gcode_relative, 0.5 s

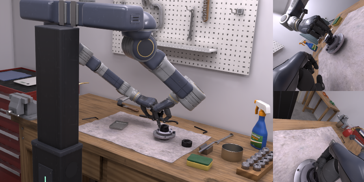R 455 -87 74, 0 -1 -100, -53 85 -1, 0, tips 21 44 80, 17 47 124, 6 43 74, -10 40 66, -22 39 60. L 572 20 56, 30 -41 -86, 9 91 -41, 8, tips 17 -31 106, 18 -64 107, 7 -44 74, -10 -40 66, -21 -39 59. Base. Camera -932 -956 677, 78 57 -26, 60 -80 4

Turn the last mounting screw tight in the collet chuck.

T1 G91 G1 X0.4 Y8.8 Z0.3 A-0.2 B0.2 C57.3 S0.0
T2 G91 G1 X0.2 Y0.9 Z-0.1 A0.0 B0.0 C0.0 S8.4
